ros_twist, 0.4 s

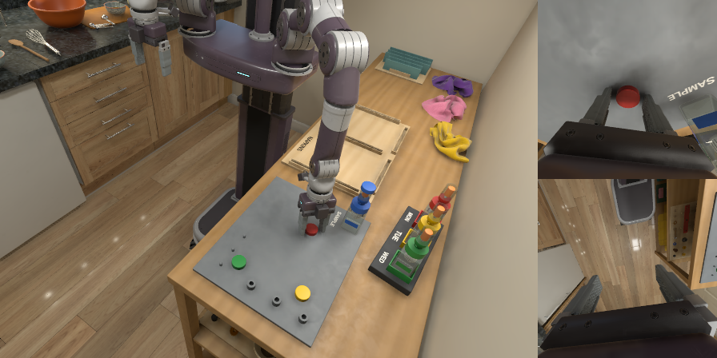R 326 -126 1196, 0 0 -100, 0 100 0, 94. L 336 464 886, 11 11 -99, -71 71 0, 55. Base. Camera 940 590 1641, -65 -31 -69, -52 85 10

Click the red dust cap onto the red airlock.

right_twist: {linear: {x: 0.000, y: 0.000, z: 0.000}, angular: {x: 0.00, y: 0.00, z: 0.00}}
right_gripper: {position: 0.094}
left_twist: {linear: {x: -0.003, y: 0.000, z: -0.003}, angular: {x: 0.00, y: 0.00, z: 0.00}}
left_gripper: {position: 0.024}
cmd_vel: {linear: {x: 0.000, y: 0.000}, angular: {z: 0.000}}
